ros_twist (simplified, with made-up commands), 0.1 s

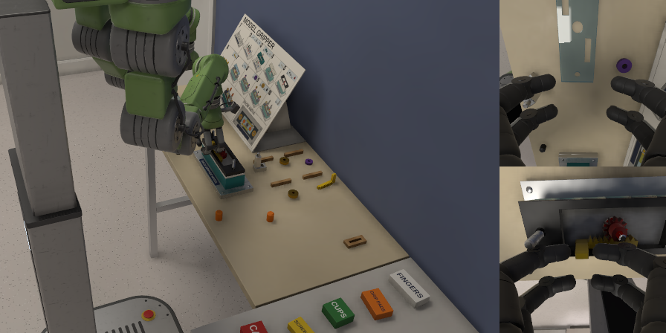R 346 157 72, 0 0 -100, -1 -100 0, 20, tips 18 -19 130, 18 18 130, -18 16 129, -18 -16 130. L 387 460 85, 0 0 -100, 100 0 0, 55, tips 18 35 135, 18 -35 136, -18 -35 135, -18 35 135. Base. Camera -191 -1096 1050, 38 70 -60, 90 -43 8

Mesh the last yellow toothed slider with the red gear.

right_twist: {linear: {x: 0.010, y: -0.020, z: 0.087}, angular: {x: -0.01, y: 0.01, z: -0.17}}
right_gripper: {position: 0.020}
right_thumb: {thumb_x: 0.000, thumb_y: 0.011, thumb_z: 0.002}
right_index: {index_x: 0.000, index_y: 0.000, index_z: 0.000}
right_middle: {middle_x: 0.000, middle_y: 0.009, middle_z: 0.009}
right_ring: {ring_x: 0.000, ring_y: 0.000, ring_z: 0.000}
left_twist: {linear: {x: 0.000, y: 0.000, z: 0.000}, angular: {x: 0.00, y: 0.00, z: 0.00}}
left_gripper: {position: 0.055}
left_thumb: {thumb_x: 0.000, thumb_y: 0.000, thumb_z: 0.000}
left_index: {index_x: 0.000, index_y: 0.000, index_z: 0.000}
left_middle: {middle_x: 0.000, middle_y: 0.000, middle_z: 0.000}
left_ring: {ring_x: 0.000, ring_y: 0.000, ring_z: 0.000}
cmd_vel: {linear: {x: 0.000, y: 0.000}, angular: {z: 0.00}}
